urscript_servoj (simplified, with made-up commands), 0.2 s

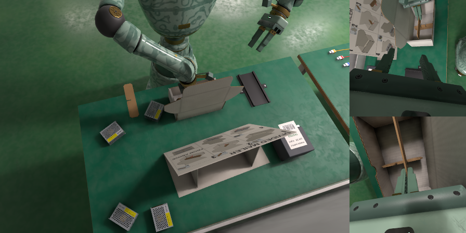R joints 98 19 -123 89 -96 52 -40, 488 -57 886, 4 24 -97, 100 1 5, 2. L joints 55 73 -50 128 -106 59 -73, 438 200 1078, 39 -63 -67, -84 6 -54, 58. Torso joints 365. Base. Camera 946 -296 1737, -41 14 -90, 27 96 3
right: servoj([1.7074, 0.3372, -2.1440, 1.5450, -1.6796, 0.9054, -0.6908])
right: rq_move(249)
left: servoj([0.9545, 1.2741, -0.8648, 2.2371, -1.8564, 1.0237, -1.2754])
left: rq_move(120)
set_torso([0.365])
set_base([0.000, 0.000, 0.0000])

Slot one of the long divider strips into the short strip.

right: servoj([1.7018, 0.3349, -2.1457, 1.5436, -1.6850, 0.9000, -0.6827])
right: rq_move(248)
left: servoj([1.0533, 1.2552, -0.8626, 2.1909, -1.8363, 1.2208, -1.2684])
